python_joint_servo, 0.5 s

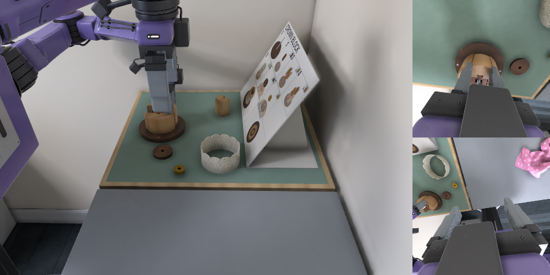R joints 140 1 62 61 104 120 -170, 489 17 343, 0 0 -100, 0 -100 0, 94. L joints 115 84 68 115 -51 -111 65, 430 387 89, 1 0 -100, -3 -100 0, 39. Torso joints 657. Base. Camera 582 -494 614, -4 80 -59, 100 3 -3
right.servo_j([2.446, 0.024, 1.090, 1.071, 1.811, 2.090, -2.969])
right.gripper.move(0.094)
left.servo_j([2.013, 1.473, 1.181, 2.014, -0.884, -1.939, 1.135])
left.gripper.move(0.039)
torso.move(0.657)
base.move(0.000, 0.000, 0.000)

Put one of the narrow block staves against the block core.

left.servo_j([2.011, 1.475, 1.179, 2.018, -0.890, -1.933, 1.133])
left.gripper.move(0.052)
